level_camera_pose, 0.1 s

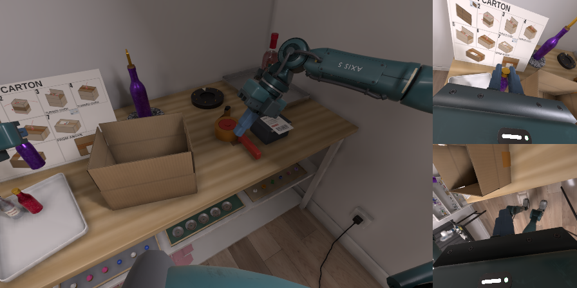R 58 350 413, -53 82 -21, 77 57 29, 0. L -467 324 370, -27 52 81, 93 -6 35, 15. Base. Head -15 44. Camera 1336, 0 69 72, 100 0 0
R515588353447582479577557529000 L383581342473552581593494535015 B500500500 E500500

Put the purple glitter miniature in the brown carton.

L395572346482562577594489531000
